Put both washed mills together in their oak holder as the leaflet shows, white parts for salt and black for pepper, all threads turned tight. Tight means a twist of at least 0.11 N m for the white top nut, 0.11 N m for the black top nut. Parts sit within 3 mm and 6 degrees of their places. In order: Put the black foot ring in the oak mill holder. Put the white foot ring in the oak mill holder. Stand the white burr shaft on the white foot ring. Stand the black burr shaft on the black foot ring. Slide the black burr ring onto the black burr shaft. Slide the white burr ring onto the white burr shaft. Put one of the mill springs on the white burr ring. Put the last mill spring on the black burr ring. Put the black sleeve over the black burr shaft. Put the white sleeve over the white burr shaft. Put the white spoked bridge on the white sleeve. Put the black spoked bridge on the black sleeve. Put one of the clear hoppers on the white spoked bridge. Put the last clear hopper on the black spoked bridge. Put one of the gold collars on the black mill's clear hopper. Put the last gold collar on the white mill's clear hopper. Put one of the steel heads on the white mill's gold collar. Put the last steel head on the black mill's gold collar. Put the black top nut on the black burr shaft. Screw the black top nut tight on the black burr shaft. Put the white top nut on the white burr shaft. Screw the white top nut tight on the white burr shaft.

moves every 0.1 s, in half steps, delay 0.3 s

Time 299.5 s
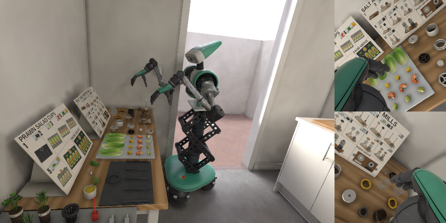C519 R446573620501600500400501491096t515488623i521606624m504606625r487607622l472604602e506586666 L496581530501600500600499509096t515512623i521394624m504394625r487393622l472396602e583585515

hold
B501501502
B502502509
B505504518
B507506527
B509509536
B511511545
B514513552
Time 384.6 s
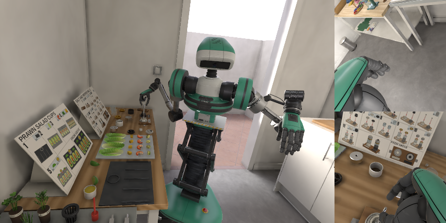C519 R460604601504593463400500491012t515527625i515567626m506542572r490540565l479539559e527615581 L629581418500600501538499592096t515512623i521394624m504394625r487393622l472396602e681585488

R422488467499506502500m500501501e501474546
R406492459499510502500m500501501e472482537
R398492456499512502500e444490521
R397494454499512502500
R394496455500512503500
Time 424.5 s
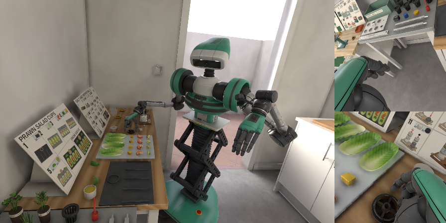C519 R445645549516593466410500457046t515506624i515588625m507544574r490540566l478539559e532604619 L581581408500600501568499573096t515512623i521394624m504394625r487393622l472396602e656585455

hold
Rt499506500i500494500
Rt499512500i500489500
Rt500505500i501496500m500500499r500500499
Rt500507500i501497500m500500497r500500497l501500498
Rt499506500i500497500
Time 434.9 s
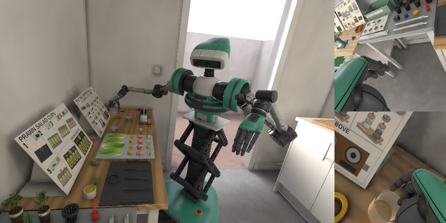C519 R389637633506598480403500474046t515505624i515588625m507544574r490540566l479539560e487583623 L581581408500600501568499573096t515512623i521394624m504394625r487393622l472396602e656585455

Rt501509499i501490499m500500497r500500497l500500497
Rm500500497r500500497
R503488500t501510499i501490499m500500497r500500497l501500497e507494510
R508468496t500511499i501490499m500500497r500500497
R524448488500496500500m500500497r500500497l501501498
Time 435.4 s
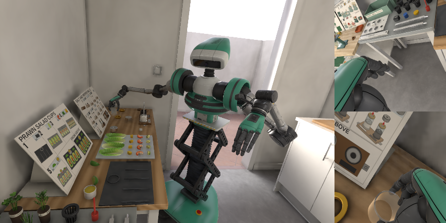C519 R389637633506598480403500474033t515513624i515579625m507544571r490540563l479539557e487583623 L581581408500600501568499573096t515512623i521394624m504394625r487393622l472396602e656585455

R547436478500492500500m500500497r500500497l500500498
R566432472500488500500
R577434468498484499500m500500497r500501497l500500498
R582438464498482499500
R585442464498482499500
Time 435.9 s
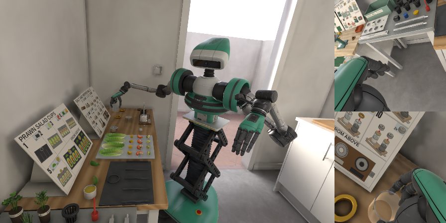C519 R396626629506598481404500470033t515513624i515579625m507544567r491540559l479540554e495583628 L581581408500600501568499573096t515512623i521394624m504394625r487393622l472396602e656585454

R586446462498482499500m500501498r499501499l500501499
R587448461497482498500e560504510
R589450459498482496500
R590452460500482497500r500502499l500501499
R590456460498480499500
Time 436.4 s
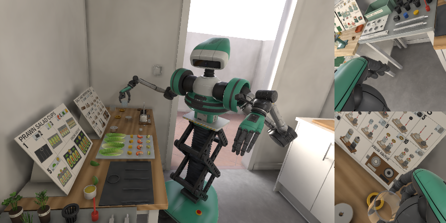C519 R418610620508598482410499456033t515513624i515579625m507544564r490541557l479540552e513587633 L581581408500600501568499573096t515512623i521394624m504394625r487393622l472396602e656585454

R591458459497480498500
R591462459497482498500
R594466458500484497500
R587478461500486497500
R574494465497490498500
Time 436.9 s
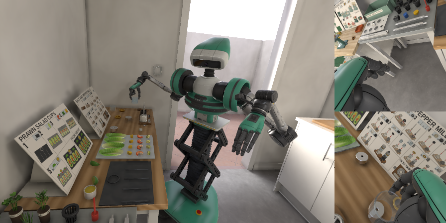C519 R444597608511598484419499441034t515513624i515579625m507545563r490543556l478542551e531589633 L581581408500600501568499573096t515512623i521394624m504394625r487393622l472396602e656585455

R550520477497494498500
R523548490
R505572496
R500588500
R500584500
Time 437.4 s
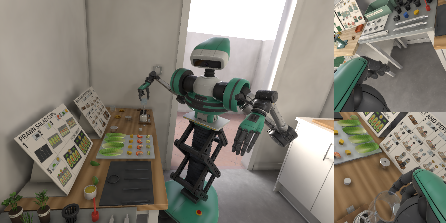C519 R461599601513598484423500436034t515513624i515579625m507545563r490543556l478542551e543593627 L582581408500600501568499573096t515512623i521394624m504394625r487393622l472396602e656585455

R501566498
R501542498
R500518500
hold
hold
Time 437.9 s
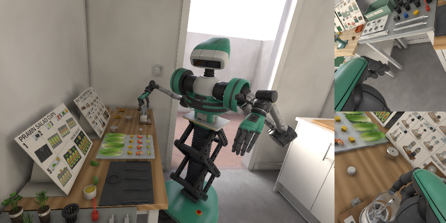C519 R461617601514598484424500435034t515513624i515579625m507545563r490543556l478542551e549597622 L581581408500600501568499573096t515512623i521394624m504394625r487393622l472396602e656585455

hold
R500506500
R500512497
R500514497
R500512500
R502508501t502510499
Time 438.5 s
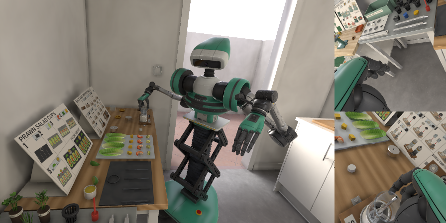C519 R461619601514598484424500435034t515513624i515579625m507545563r490543556l478542551e550598621 L581581408500600501568499573096t515512623i521394624m504394625r487393622l472396602e656585455

hold
R500500500
hold
Rt500508499i500492499
Rt500503500i500497500
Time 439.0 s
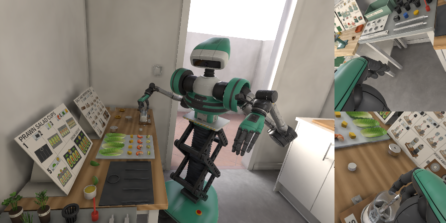C519 R461621601514598484424500435034t516513624i515579625m507545563r490543556l478542551e550599620 L581581408500600501568499573096t515512623i521394624m504394625r487393622l472396602e656585455

R500498500t500499500i500501500
Rt500499500i500502500
R500498500t500498500i500502500
R500496500t500498500i500502500
R500490500t500495500i500505500m500500502r500499501l500499501
R499472502t499494500i500507500m500499505r500499502
R492452507500502500500m500500506r500498506l501498505
R470442523500510500500m500500506r500499504l501499503
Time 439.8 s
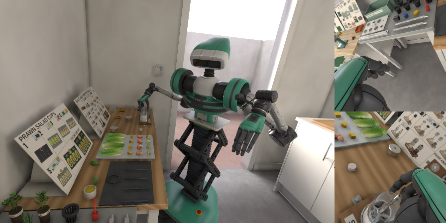C519 R461621601514598484424500435038t516510624i515582625m507545563r490543556l478542551e550598620 L581581408500600501568499573096t515512623i521394624m504394625r487393622l472396602e656585455

R445446539500520500500m500500506r500497504l500499503
R430462550500530500500r500498503l500499504
R426480555500538500500r500499503
R426494555500540500500m500500501r500500502l501500503
R426500555502540501500r500500502
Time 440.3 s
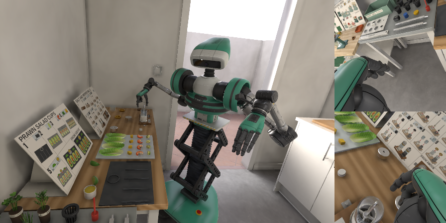C519 R455609605512598483419500441047t515505624i515588625m507544571r490541561l478540555e543596625 L582581408500600501568499573096t515512623i521394624m504394625r487393622l472396602e656585455

R427506553502540501500r500501502e463490512
R427510553502540501500l500500501e464490511
R426514555502540501500
R426516555502540501500
R427518553502540501500
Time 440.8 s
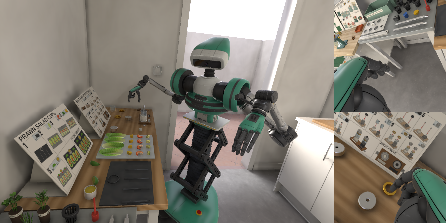C519 R433607621506598479403501476047t515505624i515588625m507544574r490540565l479539559e529593630 L581581408500600501568499573096t515512623i521394624m504394625r487393622l472396602e656585455

R429520551502540501500
R429524551502540501500
R429526551502542501500
R429526551502542501500
R429528551502540501500
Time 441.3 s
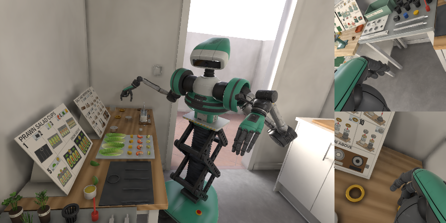C519 R413612635498598478401501512047t515505624i515588625m507544574r490540566l479539560e516590631 L581581408500600501568499573096t515512623i521394624m504394625r487393622l472396602e656585455

R429532551503540502500
R430536550504540501500e440476490
R429544551503536500500
R430550550502532501500
R445550539502522501500
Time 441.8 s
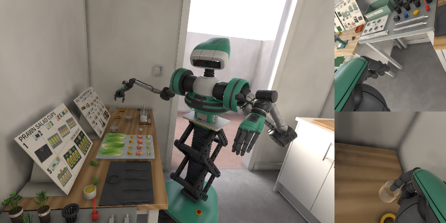C519 R394619649490598481412501548047t515505624i515588625m507544574r490540566l479539560e500586629 L581581408500600501568499573096t515512623i521394624m504394625r487393622l472396602e656585455

R466542525
R486524512
R496510505503502502500
R500502500
hold
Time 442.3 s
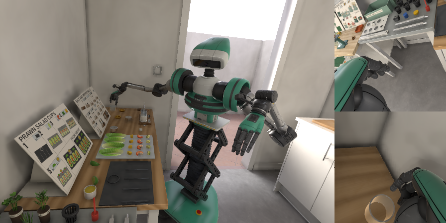C519 R380630659487598483423501564047t515505624i515588625m507544574r490540566l479539560e485580623 L581581408500600501568499573096t515512623i521394624m504394625r487393622l472396602e656585455

R500502500
R500512497
R498520493
R499528494
R500528497
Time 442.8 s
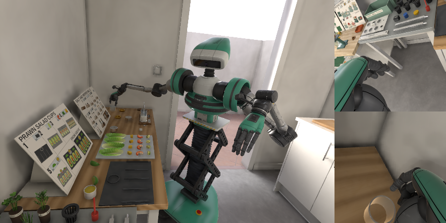C519 R380631659486598484423500564047t515505624i515588625m507544574r490540566l479539560e485580623 L581581408500600501568499573096t515512623i521394624m504394625r487393622l472396602e656585455

R501518498
hold
R500500500
hold
hold
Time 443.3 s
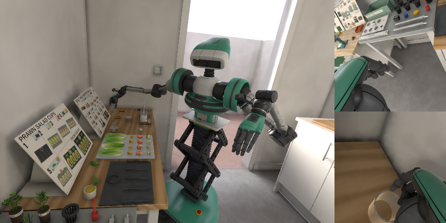C519 R379637658486598484423500564047t515505624i515588625m507544574r490540566l479539560e485582621 L581581408500600501568499573096t515512623i521394624m504394625r487393622l472396602e656585455

hold
hold
R502500501
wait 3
Rt500505500i500493500
Rt500511500i500489500
Rt500503500i500496500
Rt500508500i500493500m500500498r500500498l500500498
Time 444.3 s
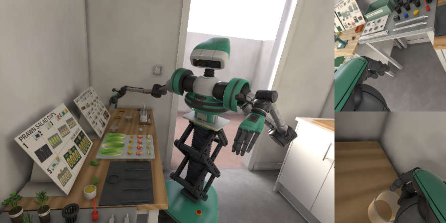C519 R380637658486598484423500564045t515506624i515587625m507544574r490540566l479539560e485582621 L581581408500600501568499573096t515512623i521394624m504394625r487393622l472396602e656585455

Rt500499500i500498500m500500501r499500500l501500500
Rt500504500i500494500m500500499r500500499l500500499
Rt501508499i501490499m500500497r500500497l500500497
Rt501510499l501500497
R504488498t501512499i501490499m500500497r500500497
R510466497i501489499m500500497r500500497l501501498
R527448490498494499500t500511499m500500497l500500498
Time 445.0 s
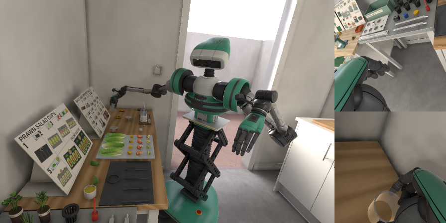C519 R380637658486598484423500564034t515512624i515578625m507544571r490540563l479539557e485582621 L581581408500600501568499573096t515512623i521394624m504394625r487393622l472396602e656585455

R552436481498488499500m500500497r500500497l500500498
R572432474500482500500m500500497r500501497l500500498
R583432470500476500500e587520531
R588438469500472500500m500500497l500501498
R590442467498470499500r499501498
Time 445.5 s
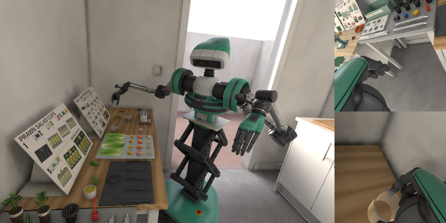C519 R387626655487598483420500560034t515513624i515578626m507544567r490540559l479539554e493584626 L581581408500600501568499573096t515512623i521394624m504394625r487393622l472396602e656585455

R591446466498470499500
R592450464500472497500
R593452463500472497500m500501499r500502499l500501499
R593452463497470498500
R595456464497470498500
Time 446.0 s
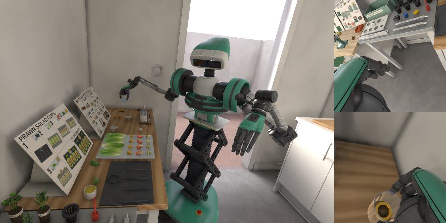C519 R413609645491598482407499536034t515513624i515578626m507544563r490541556l478540552e519590632 L581581408500600501568499573096t515512623i521394624m504394625r487393622l472396602e656585455

R596458462498472499500e566502495
R597462461498472499500
R599466462497472498500
R592478464497476498500
R581492469498484499500
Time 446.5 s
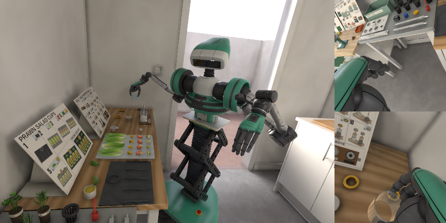C519 R439597635496598481401499512034t515513624i515578626m507545562r490543556l478541551e537591630 L581581408500600501568499573096t515512623i521394624m504394625r487393622l472396602e656585455

R558516476498492499500
R530542487
R509570494
R500590500498498499500
R500590500
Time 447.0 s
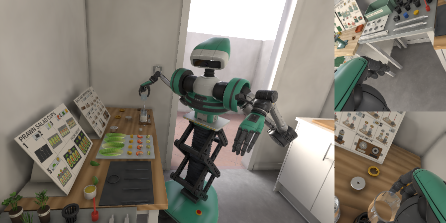C519 R457598628499598480400499500034t515513624i515578626m507545562r490543556l478541551e551595623 L582581408500600501568499573096t515512623i521394624m504394625r487393622l472396602e656585455

R500572500
R500544500
R501518498
hold
hold
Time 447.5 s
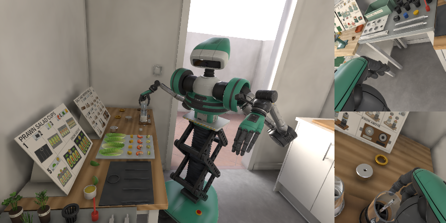C519 R457617628500598479400500499034t515513624i515578626m507545562r490543556l478541551e555600615 L581581408500600501568499573096t515512623i521394624m504394625r487393622l472396602e656585455

hold
R498506499
R498512499
R498514499
R500512500
R500508500
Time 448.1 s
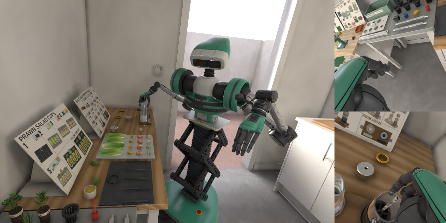C519 R457619628500598479400500499034t515513624i515578626m507545562r490543556l478541551e555601614 L581581408500600501568499573096t515512623i521394624m504394625r487393622l472396602e656585455

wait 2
R500500500t500505500i500495500
R500498500t500499500i500499500
Ri500501500
Rt500498500i500502500
R499496502t500498500i500502500
R499492502t500497500i500503500
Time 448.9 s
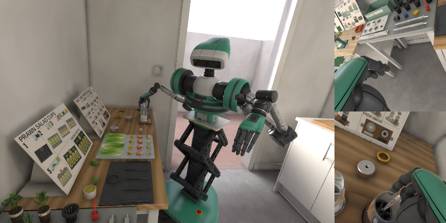C519 R457621628500598479400500499036t515511624i515579626m507545562r490543556l478541551e556602613 L581581408500600501568499573096t515512623i521394624m504394625r487393622l472396602e656585455

R500480503t500494500i500508500m500499504r500498504l500500502
R498466506t500496500m500498507r500499504l500499503
R486458525m500499508r500498507l501498506
R469460544m500500506
R442480557m500500505r500500503l500500503
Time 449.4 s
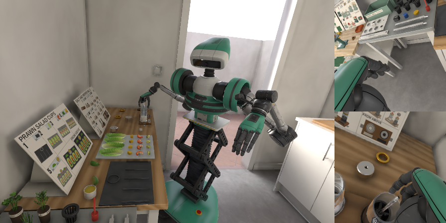C519 R457618628500598479400500500044t515507624i515585626m507544565r490542558l478541552e555600615 L581581408500600501568499573096t515512623i521394624m504394625r487393622l472396602e656585455

R420502560503500500500r500500502l500500502
R408522556r500500502l500500502
R405534549l501499502
R405544543r500500502
R405550539504502501500r500499501
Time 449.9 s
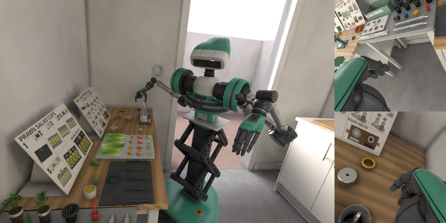C519 R443613641501598480400500499046t515505624i515588626m507543574r490541564l478540558e538596627 L581581408500600501568499573096t515512623i521394624m504394625r487393622l472396602e656585455

R407556537
R409558534
R413562532505500504500
R418562529
R439554521
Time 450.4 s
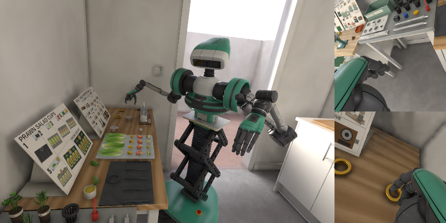C519 R418626652501598480400501499046t515505624i515588626m507543574r490540566l479539559e514592630 L581581408500600501568499573096t515512623i521394624m504394625r487393622l472396602e656585455

R460542513
R481526506
hold
hold
hold
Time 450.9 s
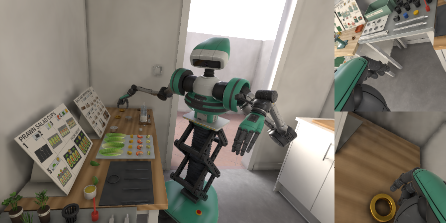C519 R402639658500598481400500499046t515505624i515588626m507543574r490540566l479539559e497587626 L581581408500600501568499573096t515512623i521394624m504394625r487393622l472396602e656585455

R498508499
R498516496
R498520496
R501520498501500498500
R500512500
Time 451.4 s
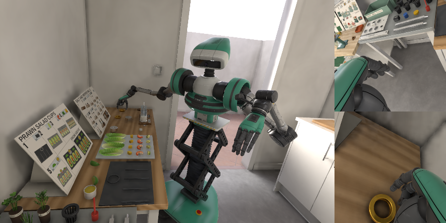C519 R402641658500598482400500499046t515505624i515588626m507543574r490540566l479539559e497588626 L581581408500600501568499573096t515512623i521394624m504394625r487393622l472396602e656585455

hold
hold
hold
Rt500505500i500496500
Rt500511500i500490500
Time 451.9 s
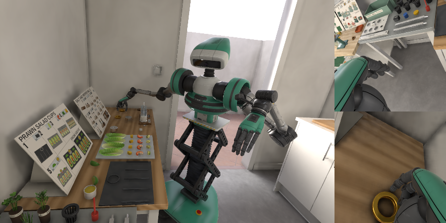C519 R402644657500599483400500499046t515505624i515588626m507543574r490540566l479539559e496588625 L581581408500600501568499573096t515512623i521394624m504394625r487393622l472396602e656585455

Rt500511500i500490500
Rt500501500i500499500
Rt501503500i501498500m500500498r500501498l500501498
Ri501497500m500500497r500500497l500500498
R503488500m500500497r500500497l500500497
R505468496t500504499i500496499m500500497r500500497l500500498
R518446489t500505499i500495499
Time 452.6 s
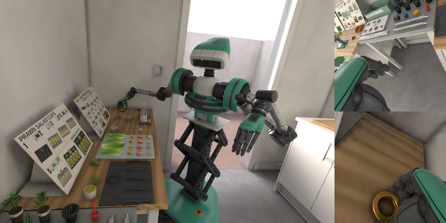C519 R402644657500599483400500499034t515514625i515580626m507543572r490540564l479539558e496588625 L581581408500600501568499573096t515512623i521394624m504394625r487393622l472396602e656585455

R540432480m500500498r500501498l500501499
R559426472
R569428465
R575432461
R577436461
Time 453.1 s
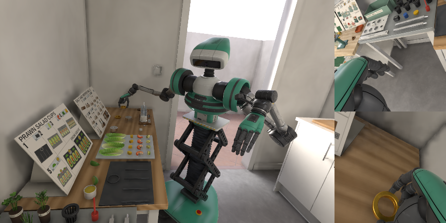C519 R409630654500599483400500500033t515514624i515580625m507543569r490541561l478540555e509591629 L581581408500600501568499573096t515512623i521394624m504394625r487393622l472396602e656585455

R579438459
R580440457
R581444459e568502496
R583448457
R585452457
